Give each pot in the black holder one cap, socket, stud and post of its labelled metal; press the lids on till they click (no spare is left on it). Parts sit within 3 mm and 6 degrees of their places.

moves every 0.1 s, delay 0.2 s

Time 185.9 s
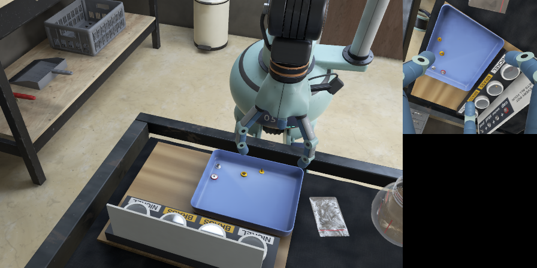C541 R536622384501600500466500406104t500440647i552530647m448530647e557523461

hold
hold
hold
hold
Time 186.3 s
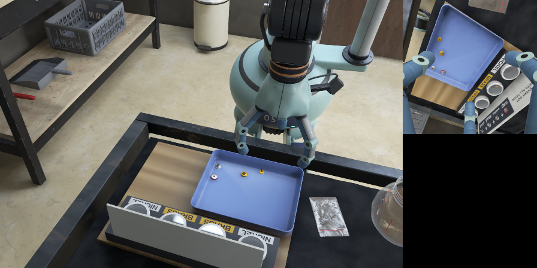C541 R536622384501600500466500406104t500440647i552530647m448530647e557523461

hold
hold
hold
hold
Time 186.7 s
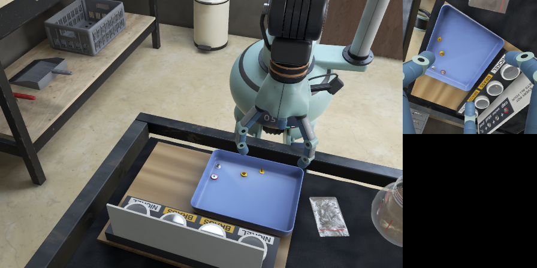C541 R536622384501600500466500406104t500440647i552530647m448530647e557523461

done
